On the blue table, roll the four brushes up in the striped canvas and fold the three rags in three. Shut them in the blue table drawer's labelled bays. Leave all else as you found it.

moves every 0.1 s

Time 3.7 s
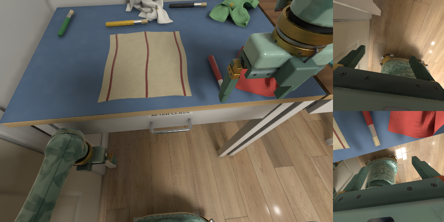C560 R546568297500600500600500507110e614535289 L439652281501600500600499506110e418610212 E496560

hold
E502490
E507467
E512440
E515425
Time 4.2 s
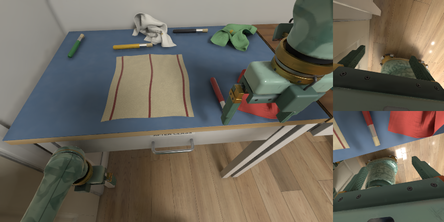C551 R548571294500600500600500504110e616538283 L441655281501600500600499503110e418612212 E498551

E514433
hold
hold
hold
hold
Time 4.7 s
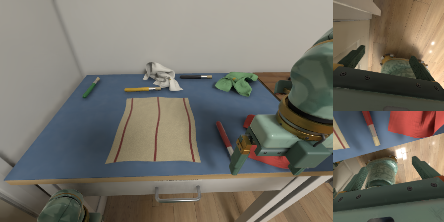C540 R551574290500600500600500500110e618541277 L443658281501600500600499499110e417616214 E500540

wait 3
E505500
E524502
E555505
E589508
E618511
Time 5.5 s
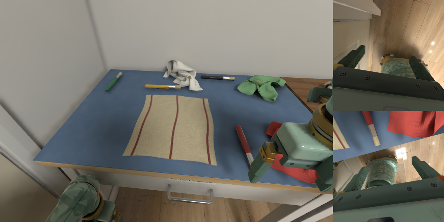C541 R561574280500600500598500481110e624541255 L453658291501600500598499481110e416616230 E511541

E634512
E636512
E623511
E596509
E560506
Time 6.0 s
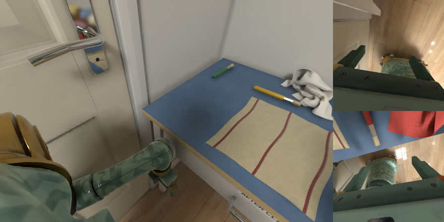C544 R579573233500600500565500424110e613540174 L502657309501600500565499424110e434615284 E549544

hold
hold
hold
hold
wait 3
E490501
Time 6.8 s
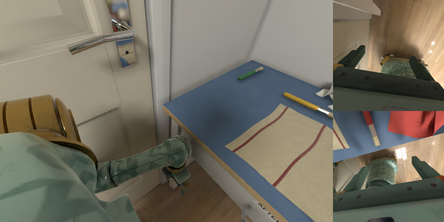C545 R579573225500600500557500418110e606539162 L510657308501600500557499418110e440614291 E555545

E472502
E446505
E418508
E392511
E369514
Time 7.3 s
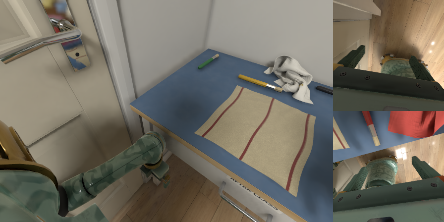C547 R577572249500600500579500439110e622539197 L486656307501600500579499438110e425614270 E538547

E350516
E336517
E326518
E323518
E325518
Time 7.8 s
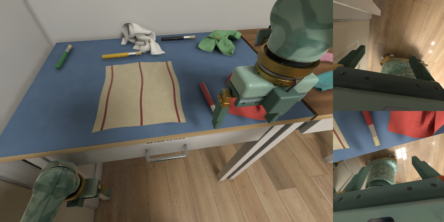C552 R537571301500600500598500521110e605537302 L433654269501600500598499520110e422612198 E488552

E333517
E347516
E365514
E387512
E413509
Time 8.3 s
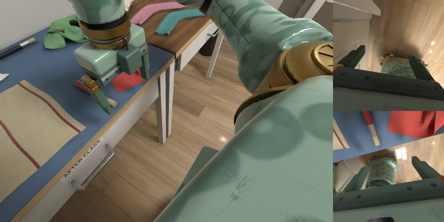C557 R476569306500600500553500585110e522536356 L427653210500600501553499585110e471611153 E442557

E442506
hold
hold
hold
hold
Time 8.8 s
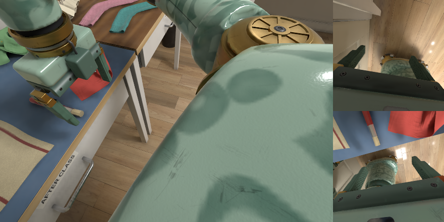C558 R462569300500600500534500594110e497535358 L433653195500600501535499594110e487610149 E430558

hold
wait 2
B499497500
B496489500
B492476500
B488465500
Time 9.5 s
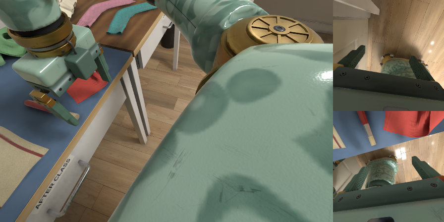C558 R462569300500600500534500594110e498535359 L433653196500600501535499594110e488610149 E430558

B486457500
R501500500 B485455500
B486458501
B488465501
R500499499 B492476500
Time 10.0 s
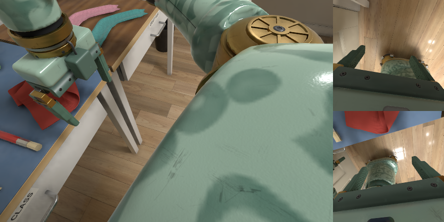C558 R462569300500600500534500594110e497536358 L433653195500600501535499594110e487610148 E430558

B496489500
L500500499
hold
hold
hold
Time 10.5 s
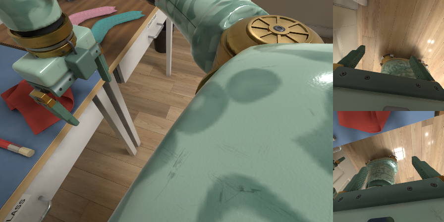C558 R462569300500600500534500594110e497535358 L433653195500600501535499594110e487610149 E430558

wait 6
L500499500
hold
R501498500
L501499500
Re502496500 L501498500
R500499500
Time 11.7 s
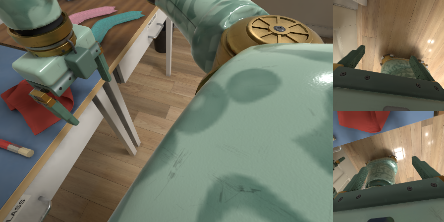C558 R462569300500600500534500594110e498535358 L433653195500600501535499594110e487610149 E430558

L500499500
R500499499 L500499500
R500498499 L500498500
R501498500e502495500
R501498500e503494500 L500498500
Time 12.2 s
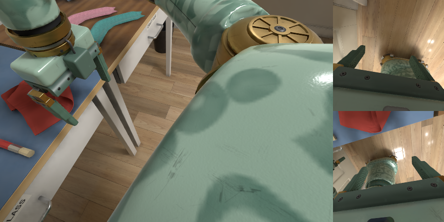C558 R461569300500600500534500594110e498534358 L433653196500600501535499594110e487610149 E430558

hold
R501498500 L500498499
R500498500
R500497500 L500497500e498497497
hold
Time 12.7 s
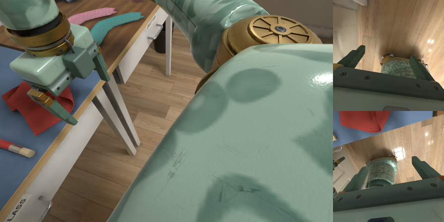C558 R461569300500600500534500594110e498534358 L432653196500600501535499594110e486610149 E430558

R501498500 L501498500
R501498500e502495500 L501498500
R500497500e502492499 L500497500
R501497499 L500497500
R501498500 L500498500
